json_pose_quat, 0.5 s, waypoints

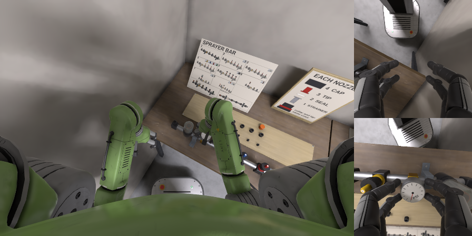R 347 -141 117, 1 0 -100, 40 92 0, 48, tips 19 -32 146, 18 32 146, -18 32 147, -18 -32 146. L 296 150 167, 0 1 -100, -1 100 1, 60, tips 18 38 147, 18 -38 147, -18 -38 147, -18 38 147. Base. Head 0 63. Camera 94 0 809, 45 0 -89, 0 -100 0
{"right": {"position": [0.347, -0.141, 0.117], "rotation": [0.003, 0.204, 0.979, 0.001], "gripper": 0.048, "thumb": [0.019, -0.032, 0.146], "index": [0.018, 0.032, 0.146], "middle": [-0.018, 0.032, 0.147], "ring": [-0.018, -0.032, 0.146]}, "left": {"position": [0.296, 0.150, 0.167], "rotation": [0.000, 0.003, -1.000, -0.003], "gripper": 0.060, "thumb": [0.018, 0.038, 0.147], "index": [0.018, -0.038, 0.147], "middle": [-0.018, -0.038, 0.147], "ring": [-0.018, 0.038, 0.147]}, "base": [0.000, 0.000, 0.000], "head": [0.001, 1.101]}

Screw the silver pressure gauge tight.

{"right": {"position": [0.346, -0.141, 0.117], "rotation": [0.005, -0.361, 0.932, 0.003], "gripper": 0.047, "middle": [-0.018, 0.033, 0.147]}, "left": {"position": [0.297, 0.151, 0.167], "gripper": 0.059}, "base": [0.000, 0.000, 0.001]}
